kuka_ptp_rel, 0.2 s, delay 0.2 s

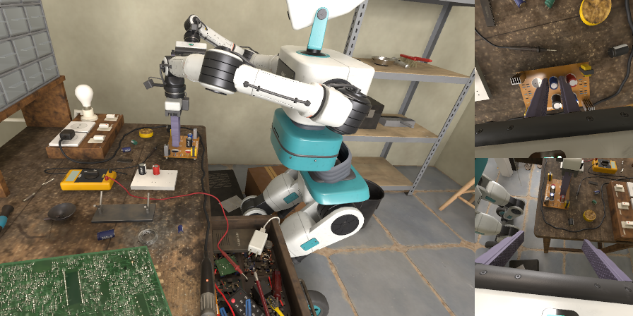R joints 66 65 -38 87 -66 103 -61, 454 -315 167, 2 62 -79, 100 -3 0, 128. L joints 104 1 -108 72 109 -78 66, 485 -40 30, 0 0 -100, -2 -100 0, 23. Torso joints 212. Base. Camera 384 824 486, -12 -85 -51, -99 9 9

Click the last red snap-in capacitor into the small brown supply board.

R: GRIP(128.0)
L: PTP_REL {A1 1.57, A2 0.40, A3 1.51, A4 -0.19, A5 0.92, A6 -2.11, A7 -0.35}
L: GRIP(28.4)
